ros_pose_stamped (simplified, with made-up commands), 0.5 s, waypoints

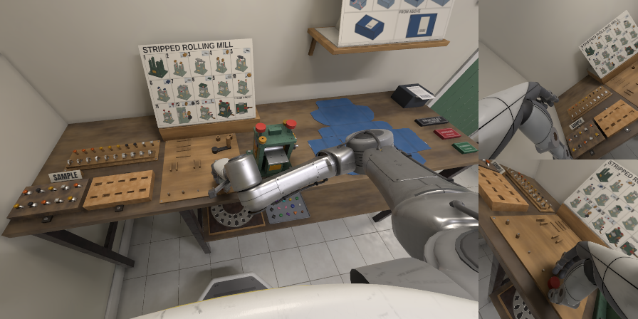R 480 -6 20, 0 0 -100, 93 36 0, 30, tips 15 28 135, 25 74 136, 7 74 136, -11 43 72. L 435 517 445, 0 0 -100, -100 0 0, 104, tips 9 10 133, 25 -112 135, 6 -113 135, -11 -113 131. Base. Head -9 51. Camera 129 -10 600, 61 -10 -78, -16 -99 0
right_pose: {position: {x: 0.4796, y: -0.0063, z: 0.0203}, orientation: {x: -0.568, y: -0.823, z: 0.001, w: 0.001}}
right_gripper: {position: 0.0295}
right_thumb: {thumb_x: 0.0148, thumb_y: 0.0280, thumb_z: 0.1345}
right_index: {index_x: 0.0255, index_y: 0.0737, index_z: 0.1355}
right_middle: {middle_x: 0.0066, middle_y: 0.0736, middle_z: 0.1356}
right_ring: {ring_x: -0.0107, ring_y: 0.0433, ring_z: 0.0719}
left_pose: {position: {x: 0.4348, y: 0.5169, z: 0.4453}, orientation: {x: 0.707, y: -0.707, z: 0.000, w: 0.001}}
left_gripper: {position: 0.1037}
left_thumb: {thumb_x: 0.0088, thumb_y: 0.0099, thumb_z: 0.1331}
left_index: {index_x: 0.0249, index_y: -0.1125, index_z: 0.1348}
left_middle: {middle_x: 0.0065, middle_y: -0.1125, middle_z: 0.1353}
left_ring: {ring_x: -0.0114, ring_y: -0.1133, ring_z: 0.1313}
base: {forward: 0.0000, left: 0.0000, turn_left: 0.000}
head: {pan: -0.158, tilt: 0.897}

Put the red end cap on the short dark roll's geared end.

right_pose: {position: {x: 0.4792, y: -0.0062, z: 0.0168}, orientation: {x: -0.568, y: -0.823, z: 0.001, w: 0.001}}
right_gripper: {position: 0.0183}
right_thumb: {thumb_x: 0.0159, thumb_y: 0.0343, thumb_z: 0.1346}
right_index: {index_x: 0.0255, index_y: 0.0685, index_z: 0.1355}
right_middle: {middle_x: 0.0066, middle_y: 0.0676, middle_z: 0.1356}
right_ring: {ring_x: -0.0107, ring_y: 0.0433, ring_z: 0.0712}
left_pose: {position: {x: 0.4349, y: 0.5170, z: 0.4452}, orientation: {x: 0.707, y: -0.707, z: 0.000, w: 0.002}}
base: {forward: 0.0001, left: 0.0000, turn_left: 0.000}
